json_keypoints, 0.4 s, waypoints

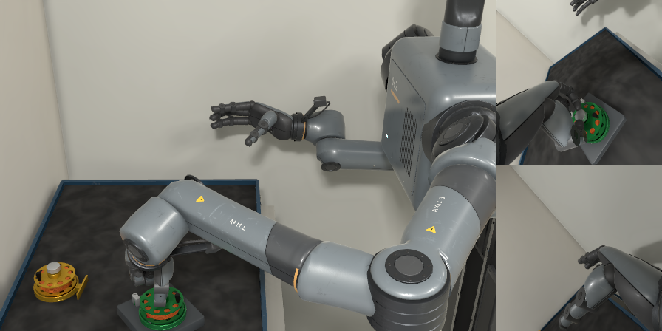R 422 -245 166, 81 58 -6, 58 -79 21, 96, tips 17 -13 122, 29 106 123, 6 107 125, -18 107 121. L 565 182 65, 1 1 -100, -24 97 1, 7, tips 17 -30 107, 25 -63 109, 6 -44 72, -13 -40 63. Base. Camera 471 1053 783, -6 -87 -48, -100 6 0
{"right": {"points": [324.5, -314.1, 173.6, 388.7, -199.0, 153.7, 455.6, -290.5, 178.3], "thumb": [16.8, -12.7, 121.9], "index": [29.1, 106.0, 123.5], "middle": [5.6, 107.0, 124.6], "ring": [-18.0, 106.8, 121.1]}, "left": {"points": [563.9, 181.2, 185.0, 561.7, 195.4, 65.0, 568.2, 168.8, 64.9], "thumb": [16.7, -29.6, 107.0], "index": [25.4, -63.0, 108.6], "middle": [5.6, -43.9, 71.5], "ring": [-13.2, -40.5, 63.1]}, "base": [0.0, 0.0, 0.000]}

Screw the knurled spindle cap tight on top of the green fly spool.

{"right": {"points": [324.5, -313.7, 173.8, 388.6, -198.6, 153.8, 455.6, -290.1, 178.5]}, "left": {"points": [562.1, 180.4, 185.2, 569.3, 187.5, 65.2, 557.5, 171.3, 65.2], "thumb": [17.7, -37.6, 104.0], "index": [24.4, -55.1, 105.0], "middle": [5.6, -44.0, 67.2], "ring": [-13.2, -40.5, 58.9]}, "base": [0.0, 0.0, 0.001]}
